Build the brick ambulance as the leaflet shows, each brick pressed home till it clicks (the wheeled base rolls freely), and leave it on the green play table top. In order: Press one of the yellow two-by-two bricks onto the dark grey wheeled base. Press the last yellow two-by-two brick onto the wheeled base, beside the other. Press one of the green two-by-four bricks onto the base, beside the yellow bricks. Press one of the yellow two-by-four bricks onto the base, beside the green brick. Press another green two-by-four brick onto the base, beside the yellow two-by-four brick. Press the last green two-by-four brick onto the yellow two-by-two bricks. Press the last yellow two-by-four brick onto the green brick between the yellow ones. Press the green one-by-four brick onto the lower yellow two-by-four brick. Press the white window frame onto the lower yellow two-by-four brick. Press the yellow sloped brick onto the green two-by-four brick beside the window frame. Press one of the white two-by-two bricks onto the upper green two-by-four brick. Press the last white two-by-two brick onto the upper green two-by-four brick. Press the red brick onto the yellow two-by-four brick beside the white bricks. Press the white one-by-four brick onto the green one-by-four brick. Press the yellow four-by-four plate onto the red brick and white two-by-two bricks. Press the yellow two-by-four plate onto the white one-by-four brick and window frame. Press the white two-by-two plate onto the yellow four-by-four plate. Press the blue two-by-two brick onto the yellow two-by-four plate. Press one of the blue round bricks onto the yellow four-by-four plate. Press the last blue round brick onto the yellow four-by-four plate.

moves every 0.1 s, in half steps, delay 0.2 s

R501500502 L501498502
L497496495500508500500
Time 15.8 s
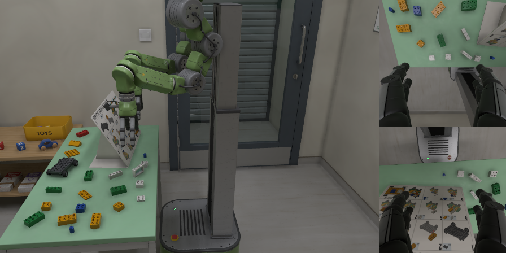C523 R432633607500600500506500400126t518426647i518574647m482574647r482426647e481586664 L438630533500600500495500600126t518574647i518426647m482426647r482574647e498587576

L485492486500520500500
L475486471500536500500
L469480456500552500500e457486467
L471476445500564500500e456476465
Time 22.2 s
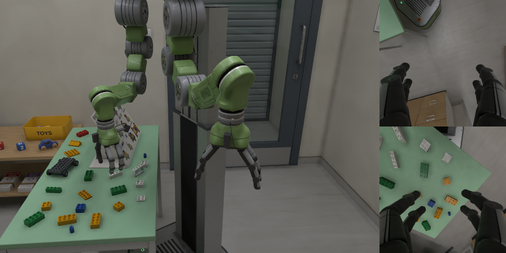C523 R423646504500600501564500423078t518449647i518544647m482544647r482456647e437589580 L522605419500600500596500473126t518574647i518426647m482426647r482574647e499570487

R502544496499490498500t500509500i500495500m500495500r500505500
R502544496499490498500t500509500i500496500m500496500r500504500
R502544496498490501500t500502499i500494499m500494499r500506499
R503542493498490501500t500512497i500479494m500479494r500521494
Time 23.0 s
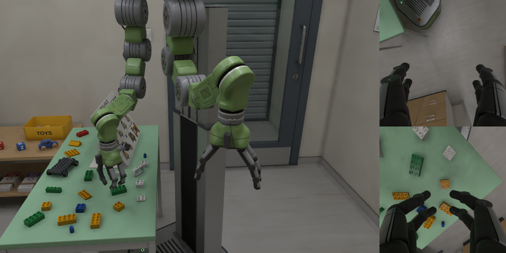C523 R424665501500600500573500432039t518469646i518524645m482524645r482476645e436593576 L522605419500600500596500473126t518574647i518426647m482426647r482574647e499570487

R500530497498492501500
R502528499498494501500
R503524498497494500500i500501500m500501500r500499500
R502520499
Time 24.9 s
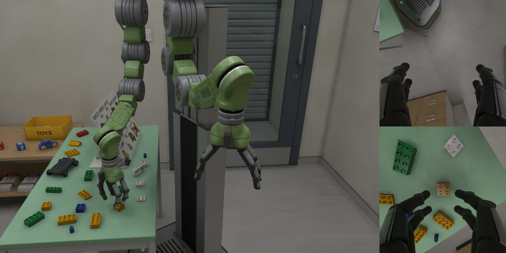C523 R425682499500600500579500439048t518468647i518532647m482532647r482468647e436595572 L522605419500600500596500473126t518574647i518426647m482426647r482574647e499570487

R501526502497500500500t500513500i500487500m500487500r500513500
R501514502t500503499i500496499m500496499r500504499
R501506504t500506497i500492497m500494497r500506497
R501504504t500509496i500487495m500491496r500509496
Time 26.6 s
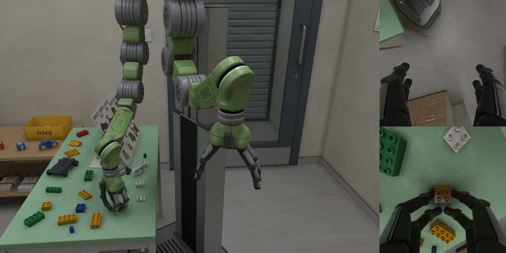C523 R425690498500600500580500440026t518479646i518522646m482509642r482491642e435596568 L522605419500600500596500473126t518574647i518426647m482426647r482574647e499570487

R449458536500464500500
R428464554500450500500
R413472567500442500500
R406480574501438502500
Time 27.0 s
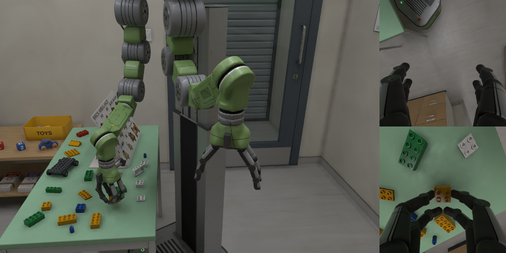C523 R420682502501600500588499452026t518479646i518522647m482509642r482491642e435595574 L522605419500600500596500473126t518574647i518426647m482426647r482574647e499570487

R407486576501438502500
R410488581501436502500
R413490584501436502500
R416494589500438503500
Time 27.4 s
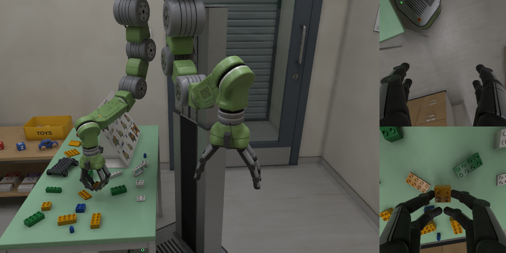C523 R401677516501600499600499493026t518479646i518522647m482509642r482491642e435595583 L522605419500600500596500473126t518574647i518426647m482426647r482574647e499570487

R418498592500438503500
R424500596501438502500
R428502598502438503500
R431504603502438503500e494488502
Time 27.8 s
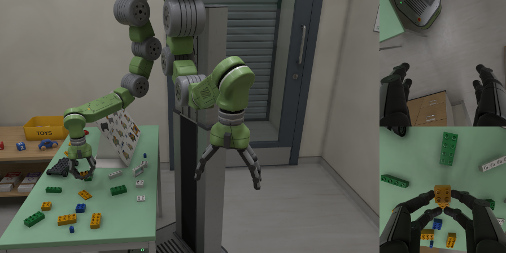C523 R384675534501600499593500537026t518479646i518522647m482509642r482491642e436594587 L522605419500600500596500473126t518574647i518426647m482426647r482574647e499570487

R435506605501436502500
R439508607501436502500
R443510607501438502500
R448512603502440503500
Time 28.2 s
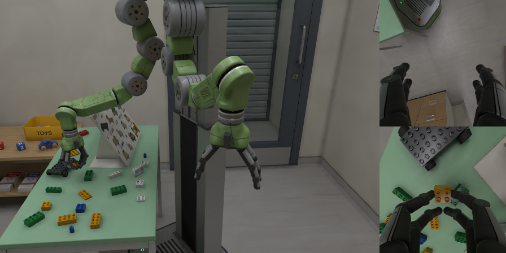C523 R369676555501600499567500574026t518479646i518522647m482509642r482491642e435592588 L522605419500600500596500473126t518574647i518426647m482426647r482574647e499570487

R454512597502446503500
R465512579503458500500
R476508556503470500500
R488504531503484500500
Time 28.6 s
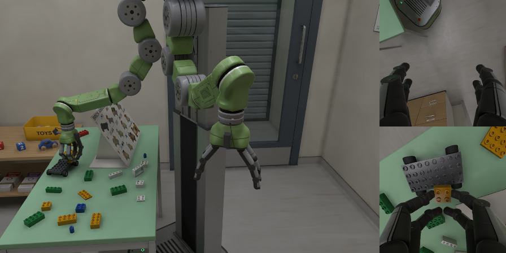C523 R358679576500600499530501595026t518479646i518522647m482509642r482491642e430591588 L522605419500600500596500473126t518574647i518426647m482426647r482574647e499570487

R496502512
hold
hold
R502500503500500503500t500513495i500481493m500495498r500505498
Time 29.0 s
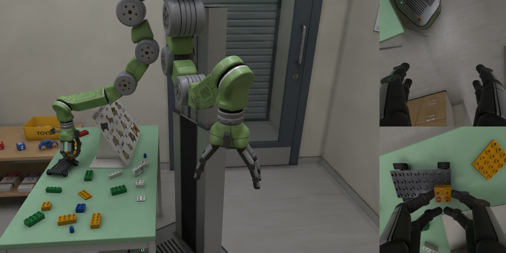C523 R355680584501600500517500599026t518479646i518522647m482509642r482491642e427591589 L521605419500600500596500473126t518574647i518426647m482426647r482574647e499570487

R503502505t500523490i500468485m500483491r500517491
R505504504t500532484i500456474m500472482r500528482
R506504501t500532484
R506506501t500533483i500455473m500473483r500527483
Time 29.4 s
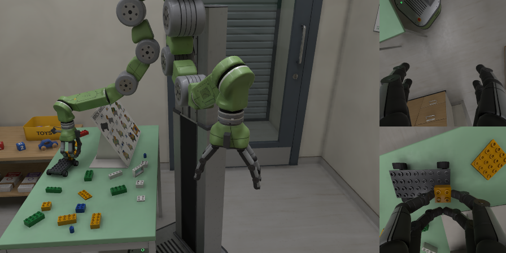C523 R355680584500600500517500599025t518480646i518521646m482506641r482494641e428591589 L522605419500600500596500473126t518574647i518426647m482426647r482574647e499570487

R501506502t500532483
Ri500454473
R497504502
R497504502
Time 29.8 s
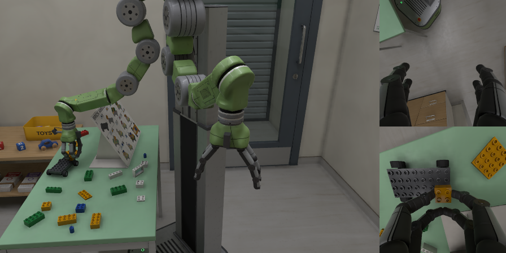C523 R356681584499600500517500599024t518481646i518521646m482505641r482495641e428592589 L522605419500600500596500473126t518574647i518426647m482426647r482574647e499570487

R497504502
hold
R500504503
R501510502
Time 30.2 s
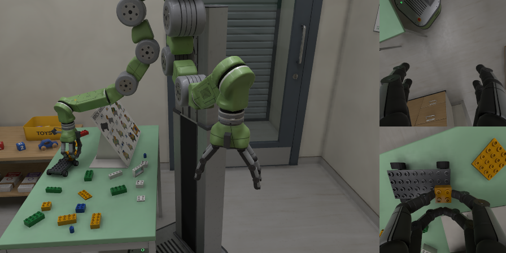C523 R355681584499600500517500599024t518481646i518521646m482505641r482495641e428592589 L522605419500600500596500473126t518574647i518426647m482426647r482574647e499570487

R504518502
R506522501
R507520503500500497500
R507522503
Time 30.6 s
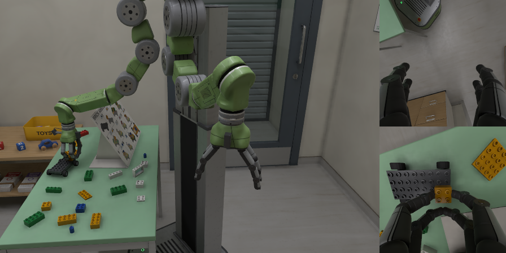C523 R356682584499600500517500599024t518481646i518522646m482505641r482495641e428592589 L522605419500600500596500473126t518574647i518426647m482426647r482574647e499570487

hold
R507520503
hold
hold
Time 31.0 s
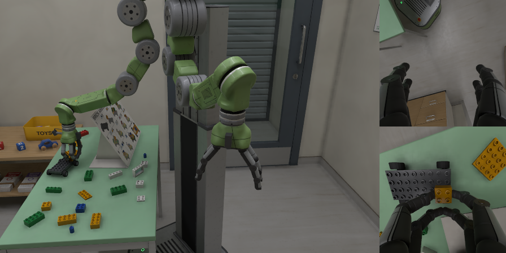C523 R355683584498600501517500599024t518481645i518522646m482505641r482495641e428592589 L522605419500600500596500473126t518574647i518426647m482426647r482574647e499570487

hold
hold
R504510502499500498500t500517493i500474490m500486492r500514492
R501502502500500500500t499500500i500499500m500499500r500501500
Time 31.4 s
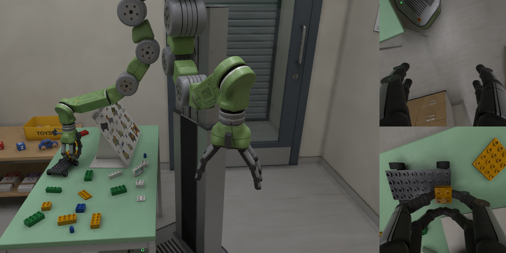C523 R356683584498600501517500599024t518481645i518522646m482505641r482495641e428592589 L522605419500600500596500473126t518574647i518426647m482426647r482574647e499570487

R500500503t500499500i500501500m500501500r500499500
Rt500499500i500501500m500501500r500499500
Rt500499500i500501500m500501500r500499500
Rt500498500i500501500m500502500r500498500
